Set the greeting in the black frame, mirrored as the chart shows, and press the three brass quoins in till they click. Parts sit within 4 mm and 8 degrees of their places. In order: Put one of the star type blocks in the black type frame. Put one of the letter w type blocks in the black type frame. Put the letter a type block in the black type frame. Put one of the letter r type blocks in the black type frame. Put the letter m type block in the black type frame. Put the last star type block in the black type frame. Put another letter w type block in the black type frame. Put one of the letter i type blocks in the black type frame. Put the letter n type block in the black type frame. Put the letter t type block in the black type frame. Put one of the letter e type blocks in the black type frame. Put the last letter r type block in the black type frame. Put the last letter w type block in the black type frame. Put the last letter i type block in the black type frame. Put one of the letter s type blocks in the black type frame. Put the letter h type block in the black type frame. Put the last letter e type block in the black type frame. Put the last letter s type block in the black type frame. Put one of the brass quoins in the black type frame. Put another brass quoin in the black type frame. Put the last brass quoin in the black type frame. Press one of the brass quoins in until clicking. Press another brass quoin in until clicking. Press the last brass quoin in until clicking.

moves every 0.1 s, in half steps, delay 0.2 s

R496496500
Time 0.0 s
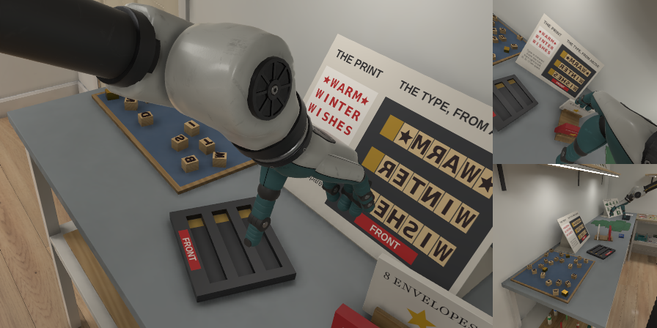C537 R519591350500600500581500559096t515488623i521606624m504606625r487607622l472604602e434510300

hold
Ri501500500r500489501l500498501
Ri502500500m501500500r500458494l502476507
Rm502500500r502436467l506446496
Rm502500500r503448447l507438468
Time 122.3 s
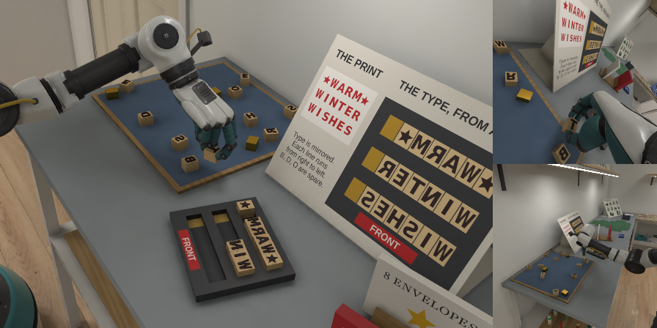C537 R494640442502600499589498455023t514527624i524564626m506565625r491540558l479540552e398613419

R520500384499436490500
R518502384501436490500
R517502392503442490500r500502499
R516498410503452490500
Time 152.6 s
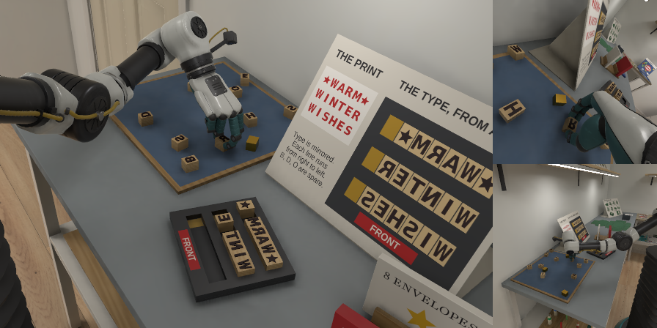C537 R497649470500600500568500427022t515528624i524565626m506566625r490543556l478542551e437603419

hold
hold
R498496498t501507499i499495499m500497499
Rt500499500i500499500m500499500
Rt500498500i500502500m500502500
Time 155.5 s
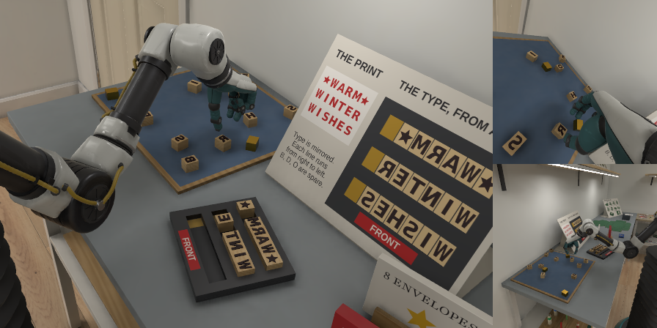C537 R498638471501600500543500590036t515521624i524573625m506572625r490540566l479539559e448624391

R500496500500414500500
R500498500498416502500
R500496500498416502500
R500496500500422502500
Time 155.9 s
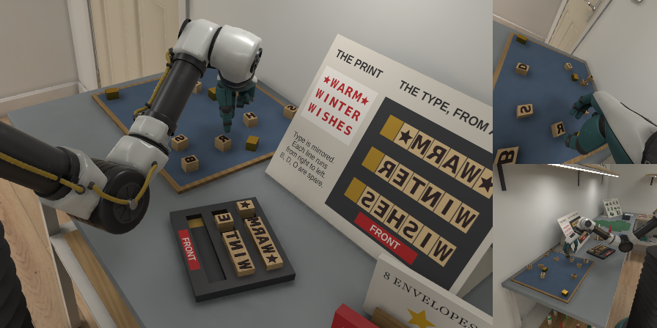C537 R498638471501600500484500599036t515521624i524573625m506572625r490540566l479539559e460617390

R500496500500436500500
R498496498500454500500
R496494498500474500500
R498496498500490500500
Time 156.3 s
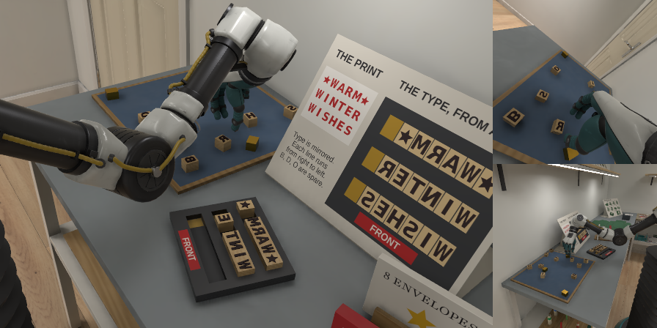C537 R499638471501600500438500578036t515521624i524573625m506572625r490540566l479539559e465608398

hold
hold
hold
R490516495500494500500t501504500i500499500m500499500r500500499
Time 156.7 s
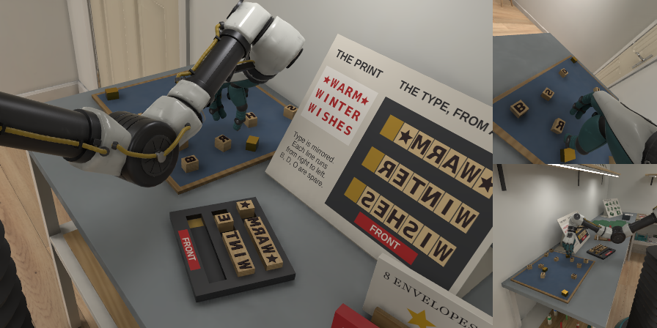C537 R499638471500600500432500573036t515521624i524573625m506572625r490540566l479539559e466606399

R483538491500490500500t501508499i500497500m500497500r500500498l500501499
R483548491500492500500t500503499i500499500m500499500r500500499l500500501
R492542495t500498500r500500501l500500501
R496524496
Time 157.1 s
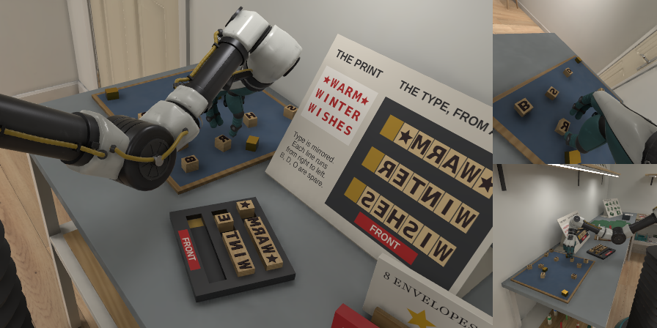C537 R497645470500600500428500570029t515527624i524571625m506570625r490540565l479539559e464609398

R498510498
hold
hold
R498496498
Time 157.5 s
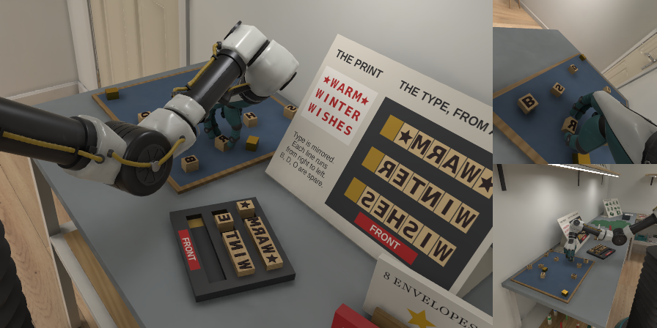C537 R497649470500600500428500570034t515523624i524572625m506571625r490540566l479539560e464610397

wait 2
Rt500505500i500496500m500495500
hold
Ri500496500
Rt500504500i500496500m500495500
Rt500499500i500496500m500501500
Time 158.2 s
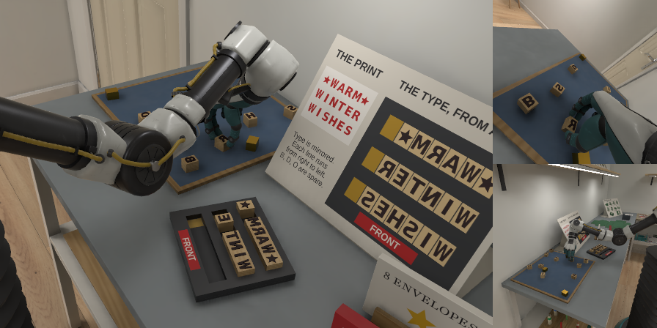C537 R497649470500600500428500570026t515527624i524568625m506567625r490540566l479539560e464610397

Rt500501500i499500500m500499500
Rt500506499i500499500m500498499r500500499l500500499
Rt501513497i499497499m500494498r500500497l501500497
Rt501516495i499494498m500493497
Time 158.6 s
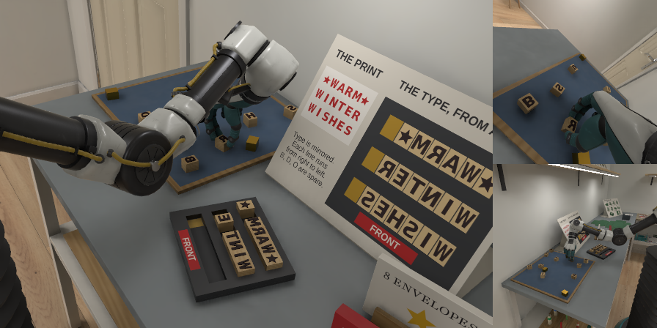C537 R497649470500600500428500570025t515526625i523567625m506566625r490540566l479539560e464610397

Rt501514496i499493498r500500497
R496488498i499492498m499492497r500500497l501500497
R496470498
R498456498498502500500r500500497
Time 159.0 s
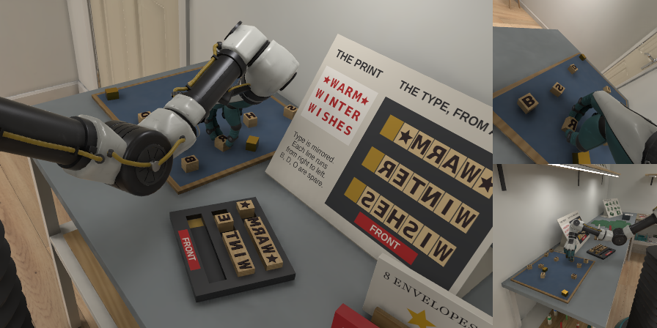C537 R497648470500600500428500570023t515529624i523567625m507566625r490540563l479539556e464610397

R498452496498504500500r500500497l500500498
R499464484500518500500
R499480466500536500500r499501497l500501498
R499494446500554500500
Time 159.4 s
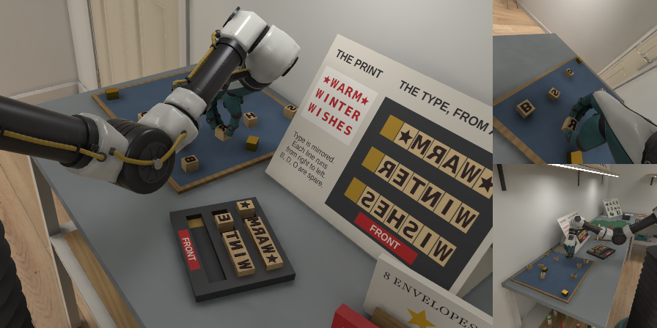C537 R497640469500600500432500574023t515529624i523566625m506566625r491540559l479539554e465610395

R498496434502570500500
R497498424502582500500i500493498r500501499l500501499
R495496422504586502500
R495496422506588501500
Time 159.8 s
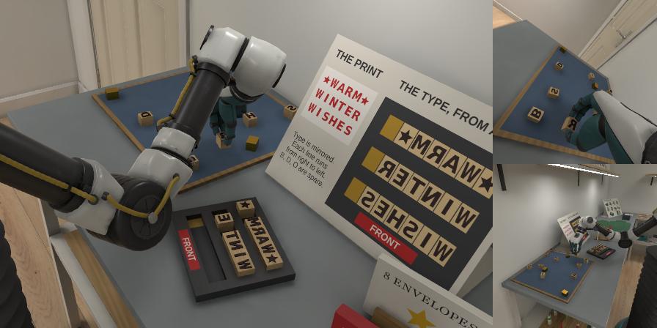C537 R497640456501600500474500596023t515529624i523566625m506566625r490541557l479540552e465622372

R495498422506588499500t500514496m500493498r500501499l500501499
R497500420506588499500
R497500420506588497500
R497502420506588495500
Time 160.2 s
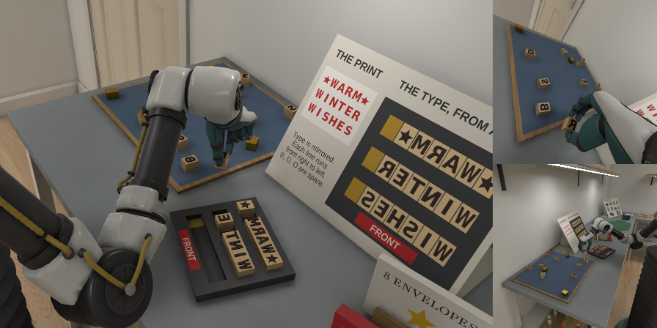C537 R497640439502600504536495593023t515529624i524566625m506566625r490542556l478542551e460627348

R497504422505590493500
R498504428505582493500
R497506440503570494500
R496506456499552494500
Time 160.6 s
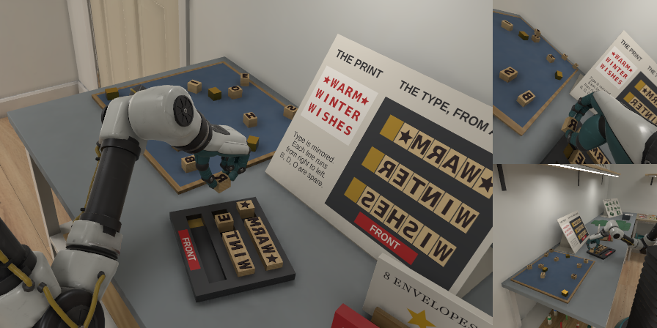C537 R497641423509599507583489555022t515529624i524566625m506566625r490542556l478542551e444634342

R498504476498530496500
R499502490498512500500
R498500498498504500500
hold
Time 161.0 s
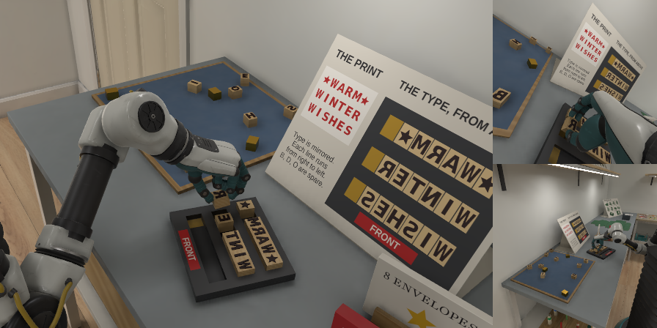C537 R497642417513599505593486533022t515529624i524566625m506566625r490542556l478542551e436637344

Rt502514496m500492497r499501499
hold
hold
hold
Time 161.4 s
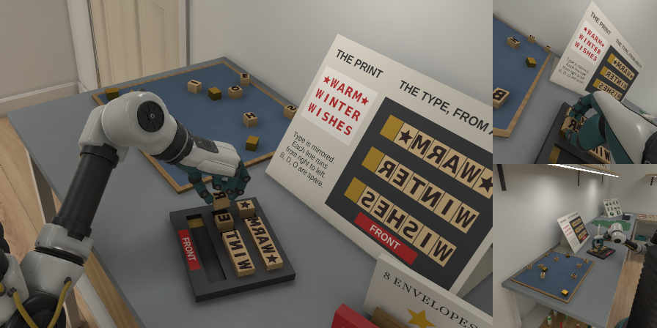C537 R497642417513599504594486532022t515529624i524566625m507566625r490543556l478542551e435637345

hold
R500498502
hold
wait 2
R498508500500500498500
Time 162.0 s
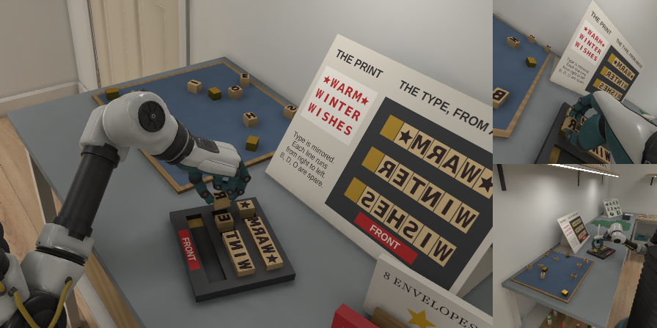C537 R497642417513599504594486532022t515529624i524566625m507566625r490543556l478542551e436637345

R500518498500500496500
R503516486
R506506475
R508498471
